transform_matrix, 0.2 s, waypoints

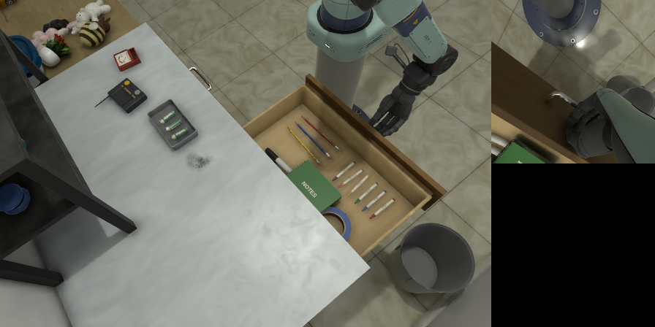R 185 294 88, 93 1 -38, -38 0 -93, 0, tips 16 46 120, 21 58 125, 4 58 125, -12 59 121, -28 61 109. Camera 697 554 940, -17 -42 -89, -80 59 -12
matrix: 0.006 -0.379 0.925 0.185 -1.000 -0.002 0.006 0.294 0.000 -0.925 -0.379 0.088; gripper: 0.000; thumb: 0.016 0.046 0.120; index: 0.021 0.058 0.125; middle: 0.004 0.058 0.125; ring: -0.012 0.059 0.121; little: -0.028 0.061 0.109

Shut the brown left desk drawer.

matrix: 0.004 -0.379 0.926 0.352 -1.000 -0.001 0.004 0.294 -0.001 -0.926 -0.379 0.086; gripper: 0.020; thumb: 0.014 0.022 0.127; middle: 0.004 0.058 0.126
